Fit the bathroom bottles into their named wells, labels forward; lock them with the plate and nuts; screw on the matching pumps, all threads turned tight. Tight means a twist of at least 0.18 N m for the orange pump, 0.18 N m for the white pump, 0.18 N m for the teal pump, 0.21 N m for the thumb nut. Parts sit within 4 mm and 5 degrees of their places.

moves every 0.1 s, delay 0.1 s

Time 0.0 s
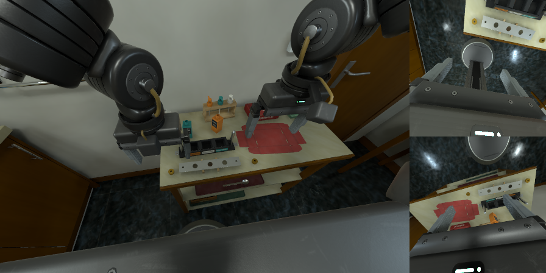C552 R540568306500600500401500486110e604496310 L472578292500600500599500514110e411494300

hold
R500497500 L500498500
R500491500e500492500 L500492500e500492500
R500483500e500483500 L500483500e500483500
R500476500e500476500 L500475499e500476499
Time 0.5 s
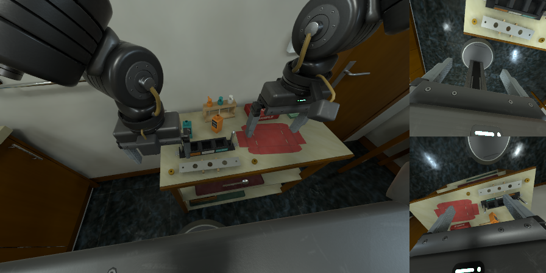C552 R541568306500600500401500486110e604497309 L473577292500600500599500514110e411495299

R500473499e500475498 L500472499e499475498
R500472499e500475498 L500472500e499475497
R500476500e500477499 L500476500e499477499
R500479500e500479501 L500480500e500479501
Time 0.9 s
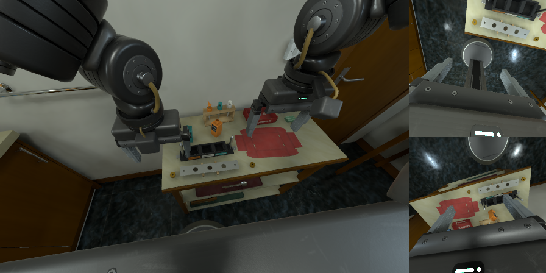C552 R541566306500600500401500487110e604496309 L473575292500600500599500514110e411494299

R500480500e500479501 L500480500e500479501
R500479500e500478501 L500478500e500478500
R500479500e500478500 L500478500e500478500
R500481499e499479502 L500481500e501480502
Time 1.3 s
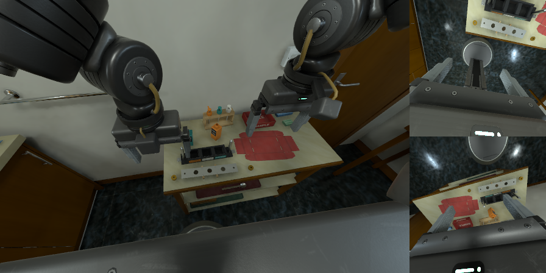C552 R541567306500600500401500486110e604496309 L473576292500600500599500514110e411495299

R500488499e499485503 L500489500e501486504
R500496500
hold
hold
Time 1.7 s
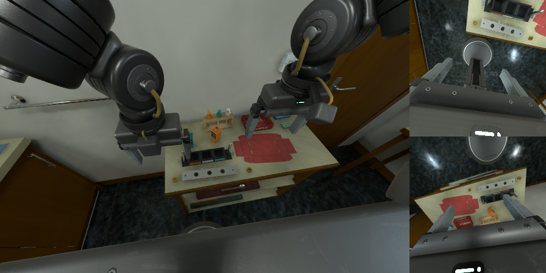C552 R541569306500600500401500486110e604496310 L473578292500600500599500514110e412495300

hold
hold
B500500502
B502500512
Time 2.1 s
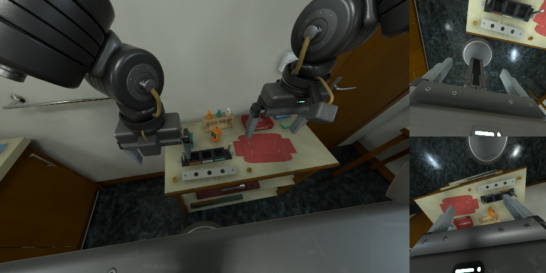C552 R541568306500600500401500486110e604496310 L473578292500600500599500514110e412495300

B505500529
R498500501 L498500500 B507500548
B509500560
B510501566
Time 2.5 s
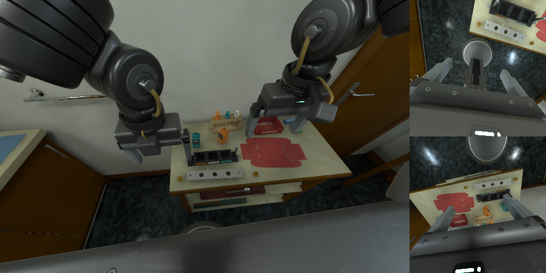C552 R540568306499600500401499486110e605496307 L472578292500600500599500514110e413494301

R497499500 B510501562
B508500552
B505500533
hold
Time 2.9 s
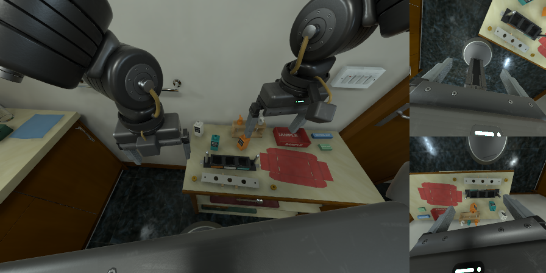C552 R540568306500600500401500486110e605496308 L473578292500600500599500514110e413494300

R504500498 L503499499
hold
L501500500
hold
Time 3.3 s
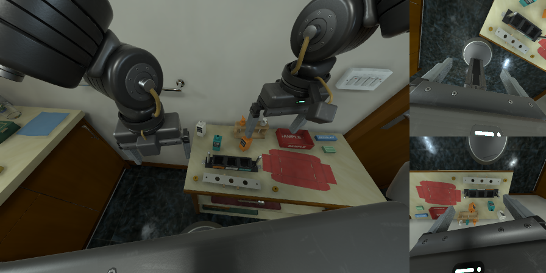C552 R540568306500600500401500486110e603496310 L472578292500600500599500514110e411495300

hold
hold
hold
hold
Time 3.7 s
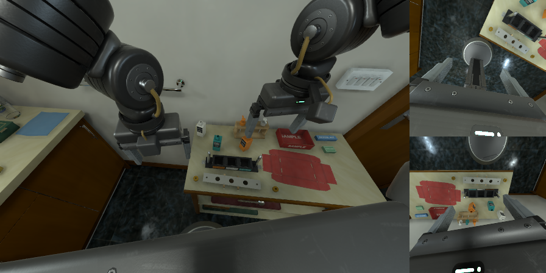C552 R540568306500600500401500486110e604496310 L473578292500600500599500514110e412495300

R502505504500505500468e501499498 L494505502500498500500e494498496
R503512510500512500500e502498497 L484511505500495500500e486498494
R505524519500524500500e503497496 L468521511500491500500e472508497
R507533527500535500500e502502501 L455529515500488500500e460522501
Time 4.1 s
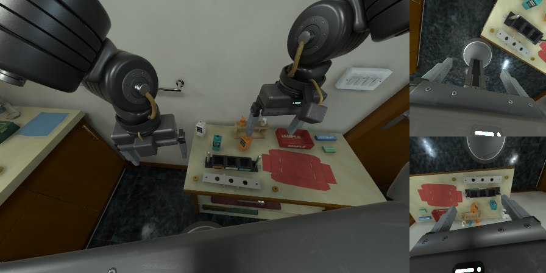C552 R541571309500600500400500497095e603496310 L469580294500600500598500518110e409494299

R509542534500544500500e500508507 L446537518500486500500e451532501
R510545538500548500500e499517514 L442539519500484500500e450528493
R512547539500549500500e500526519 L442540520500483500500e451527488
R513547538500549500500e502533522 L443538518501484500500
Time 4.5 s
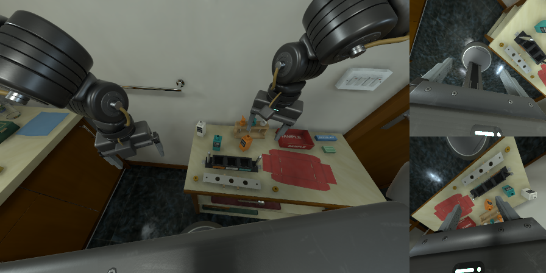C552 R545588322500600500415500553078e604499312 L448595300500600499593500537110e392504298

R513548537501549500500e502536522 L445537517501485501500e457528484
R512547538501549500500e501537520 L449534516501486501500e464524483
R512548538501550500500e500537518 L460527513500488501500e474519486
R512547539501550500500e500539517 L474517509500492500500e482515491
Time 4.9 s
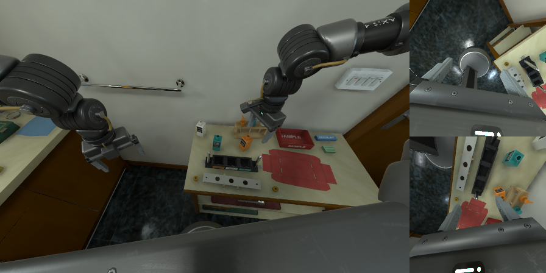C552 R550606337500600499466500594078e604512320 L427609307500600500584500555110e374515292

R512547538501549500500e498543517 L488508505
R512548538500549500500e498542515 L497502502
R512548538500549500500e496539513
R511547538501549500500e493538512
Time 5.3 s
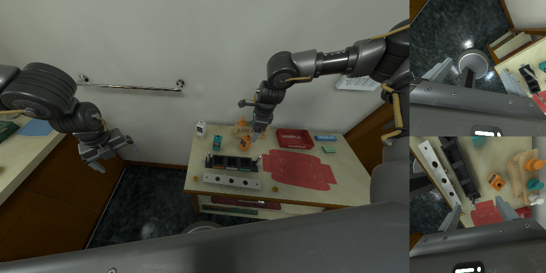C552 R554625352500600499532501595078e604528327 L422612309500600500581500559110e369519289

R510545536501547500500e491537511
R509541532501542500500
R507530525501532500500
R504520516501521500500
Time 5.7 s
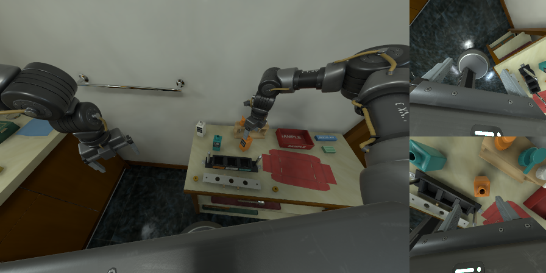C552 R558642365500600499580500560078e600542331 L422613309500600500581500559110e370519289

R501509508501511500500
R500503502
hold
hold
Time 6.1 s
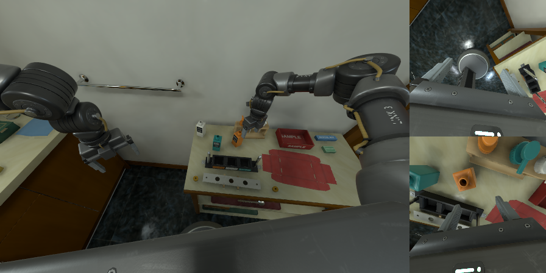C552 R559646368500600500588500548078e598547332 L422612309500600500581500559110e369519289

hold
R496500504
R490500508500499500500
R481500514
R475500518500498500500
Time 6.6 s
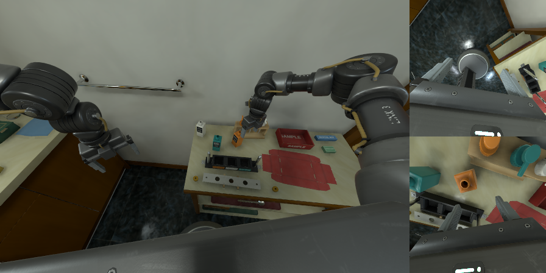C552 R557646370500600500587500549078e596547333 L422612309500600500581500559110e369519289

R476499517
R483499513
R493499506
R498500502
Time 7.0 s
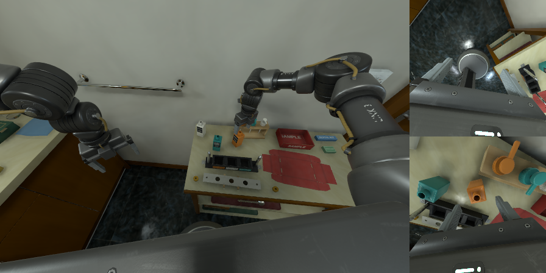C552 R549645376500600500587500550078e587548336 L422613309500600500581500559110e370519289

hold
hold
hold
R500508500
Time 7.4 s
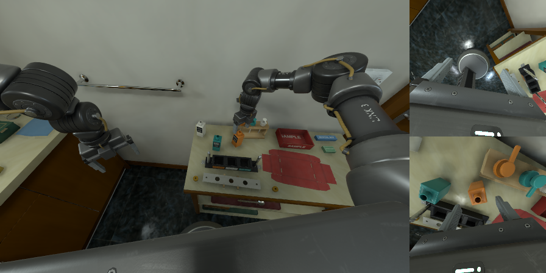C552 R548646377500600500586500550078e585548337 L422612309500600500581500559110e369519289

R501518500500500500488
R501531500
R501537500
R500534500
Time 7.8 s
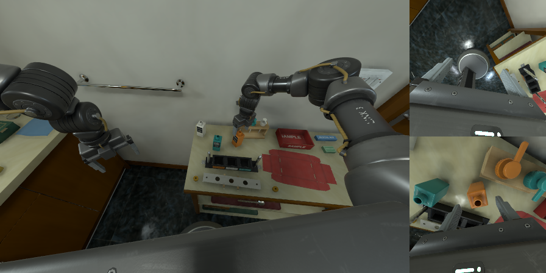C552 R549652377500600500586500550076e584552337 L422612309500600500581500559110e370519289

R500524500
R500513500
R500506499
hold
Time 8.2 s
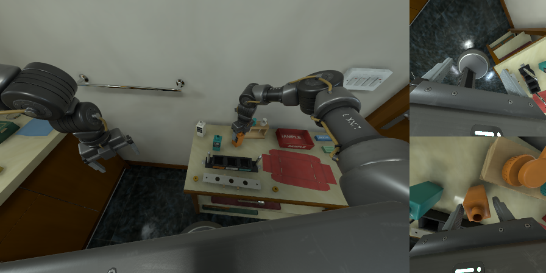C552 R549662376500600500586500550066e582560337 L422613309500600500581500559110e370519289

hold
R500500500500500501476
hold
R500501500500500500500
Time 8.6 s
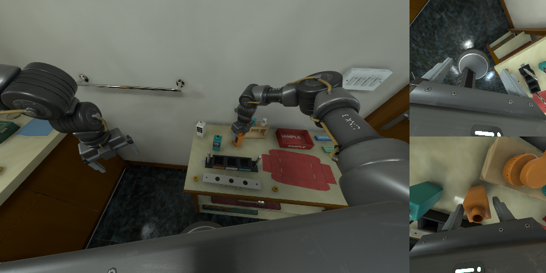C552 R549663377500600500586500550066e582560337 L422612309500600500581500559110e370519289

hold
hold
hold
hold
R500500500500500500495
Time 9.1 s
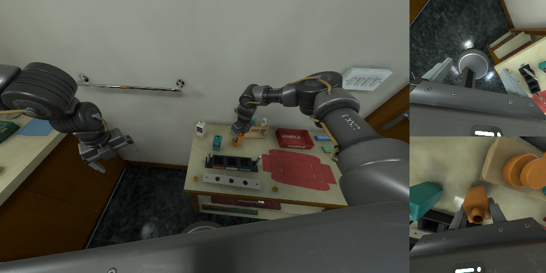C552 R549663377500600500586500550046e582560337 L422612309500600500581500559110e370519289

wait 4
R500493499
R499483498500499500500
R496467496500496500500
R491456490500492500500
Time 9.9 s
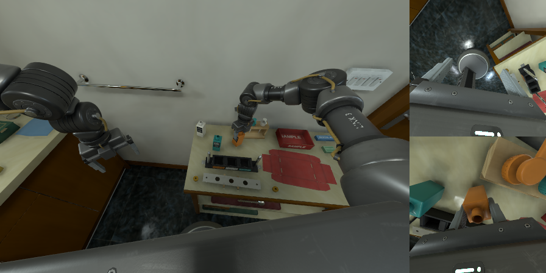C552 R548659376500600500586500551046e583558337 L422613309500600500581500559110e370519289

R481453479500484500500e506461499
R472459468499476500500
R464472459499469500500
R460485454499464500500
